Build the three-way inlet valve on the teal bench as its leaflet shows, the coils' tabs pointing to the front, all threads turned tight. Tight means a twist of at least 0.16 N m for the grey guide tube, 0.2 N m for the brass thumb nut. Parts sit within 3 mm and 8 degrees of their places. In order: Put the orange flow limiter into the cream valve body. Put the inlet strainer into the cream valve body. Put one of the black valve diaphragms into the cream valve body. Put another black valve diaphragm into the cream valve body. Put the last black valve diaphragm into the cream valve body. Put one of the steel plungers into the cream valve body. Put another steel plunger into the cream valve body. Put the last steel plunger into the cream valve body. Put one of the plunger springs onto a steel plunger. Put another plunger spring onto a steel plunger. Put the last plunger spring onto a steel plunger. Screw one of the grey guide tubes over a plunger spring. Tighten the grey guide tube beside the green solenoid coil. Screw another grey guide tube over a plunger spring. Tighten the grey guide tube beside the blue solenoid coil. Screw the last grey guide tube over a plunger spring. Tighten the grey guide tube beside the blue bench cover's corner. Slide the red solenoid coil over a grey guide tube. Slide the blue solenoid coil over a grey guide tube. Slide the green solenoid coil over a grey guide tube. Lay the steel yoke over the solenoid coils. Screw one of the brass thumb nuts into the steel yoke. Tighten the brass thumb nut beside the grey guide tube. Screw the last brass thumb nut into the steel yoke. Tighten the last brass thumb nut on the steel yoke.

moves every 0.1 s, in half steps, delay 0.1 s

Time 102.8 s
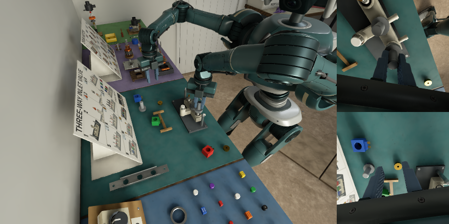C545 R473623428500600499587501550034e509566494 L525634388499600500592501462017e550543326

L500526500
L500522500
L500514500
hold
hold
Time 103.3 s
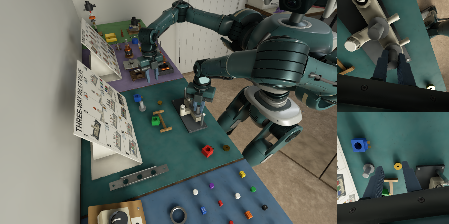C545 R473623428500600499587501550034e509566494 L525638388499600500592501461017e549545327

L500500500500544500500
L500502500500590500500
L500502500500614500500
L500502500500616500500e496520487
L500502500500616500500
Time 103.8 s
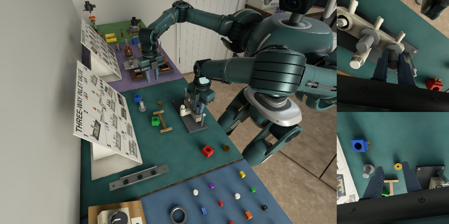C545 R473623428500600499587501550034e509566494 L525638388499600500544500410017e548549324

L500502498500614500500
L500502498500616500500
L500502498500614500500
L500502498500616500500e497518492
L500502498500616500500
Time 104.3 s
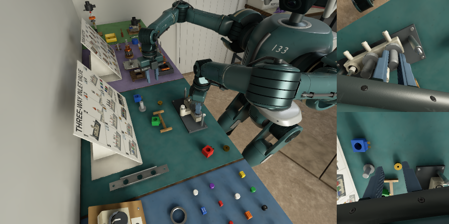C545 R473623428500600499587501550034e509565494 L525638388499600500446499416017e547555321

L500502498500616500500
L500502498502614500500e499516494
L500502498502616500500
L500502498500616500500
L500502498500614500500
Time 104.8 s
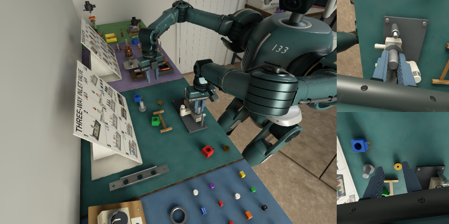C545 R473623428500600499587501550034e509565494 L525638388499600500400499503017e546559319

L498502498500614500500e501508492
L498502498500614500500
L498502498500616500500
L498502498500616500500
L498502498500614500500
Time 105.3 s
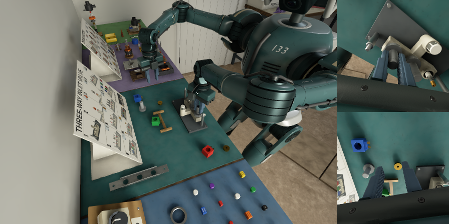C545 R473623428500600499587501550034e509566494 L525639388499600500460500592017e546562318

L498502498500614500500e501504494
L498502498500614500500
L498502498500616500500
L498502498502616500500
L498502500500614500500
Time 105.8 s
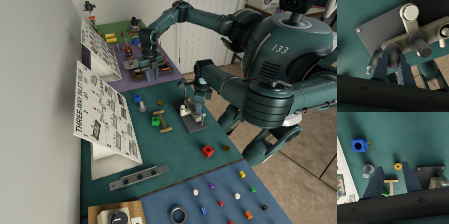C545 R473623428500600499587501550034e509565494 L525639388499600500549500587017e546565317

L498502500500600500510e500502498
L498502500500524500500
L498502500500442500500
L500500502500396500500
L500498500500388500500
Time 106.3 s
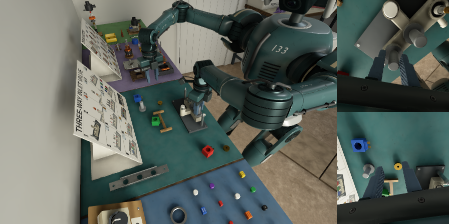C545 R473623428500600499587501550034e509566494 L525639388499600500550500587027e546565317

L500498500500386500500
L500500500500388500500
L500500500500386500500e502484502
L500500500500386500500
L500500500500386500500
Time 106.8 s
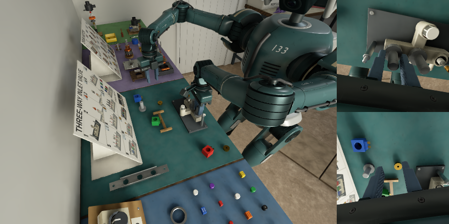C545 R473623428500600499587501550034e509566494 L525639388499600500452500588027e546562318

L502500500500386500500
L500500500500386500500
L500500500500388500500
L500500500500386500500e501484506
L500498500500388500500
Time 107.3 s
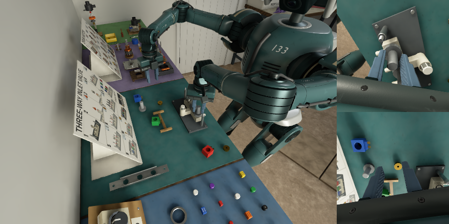C545 R473623428500600499587501550034e509566494 L525639388499600500400499506027e546559319

L500498500500388500500
L500500502500386498500
L500500502500388500500e501484510
L500500500500386500500
L502500498500386500500
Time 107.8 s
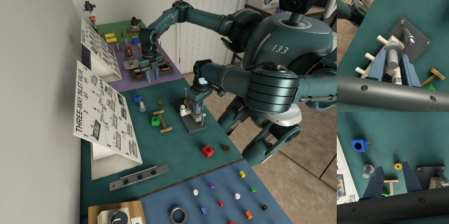C545 R473623428500600499587501550034e509566494 L525639388499600500442499419027e547555321

L500500500500386500500
L500500500500388500500e502478512
L500500500500386500500
L500498500500386500500
L500500500500386498500
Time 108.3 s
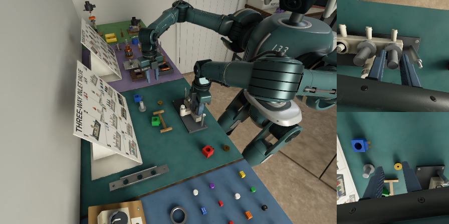C545 R473623428500600499587501550034e509565494 L525639388499600500539500408027e548550323

L500500500500388498500
L500500500500388500500e505474519
L500500500500386500500
L500500500500394500500
L500500500500432500500
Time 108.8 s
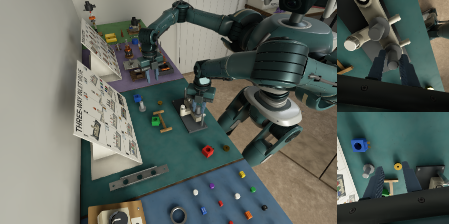C545 R473623428500600499587501550034e509566494 L525639388499600500598501482027e549544327

hold
L500500500500496498500
hold
L500500500500500500500
hold
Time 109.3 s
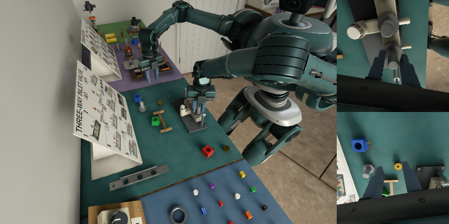C545 R473623428500600499587501550034e509566494 L525639388499600500600501494027e549544328

hold
L500500500500546500484
L500500500500590500500
L500500500500612500500
L500500500500612500500
